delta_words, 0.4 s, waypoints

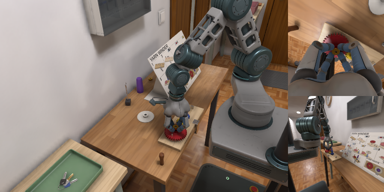R 94 670 666, 0 100 0, 75 0 66, 21, tips 0 -21 158, 20 0 158, 0 20 157, -20 0 158. Base. Camera 1500, -4 60 80, 100 7 0

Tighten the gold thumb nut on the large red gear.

R up 2 ccw 48 open 7t500497500i503500500m500504499r496500499 B500500500
